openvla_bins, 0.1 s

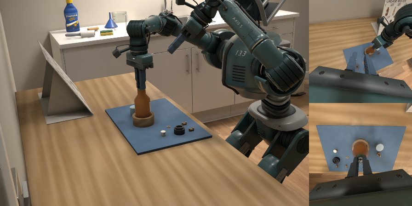R -50 -66 1413, 5 94 35, -58 -26 77, 13. L 58 -178 1230, -64 66 39, 15 -39 91, 23. Base. Camera 613, -6 -93 -36

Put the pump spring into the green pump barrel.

128 126 127 129 128 128 53 128 128 128 128 128 128 52 128 128 128
